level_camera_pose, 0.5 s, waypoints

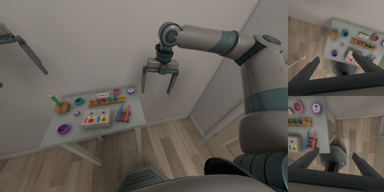R 65 351 376, -10 99 -8, 99 10 4, 128. L -478 222 317, 0 100 0, 78 0 62, 128. Base. Camera 528, 0 72 69, 100 0 0
R516588344490599492599510504128 L380555329500600500578500562128 B500500500

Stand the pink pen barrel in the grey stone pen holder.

R514586344500600499600500508128
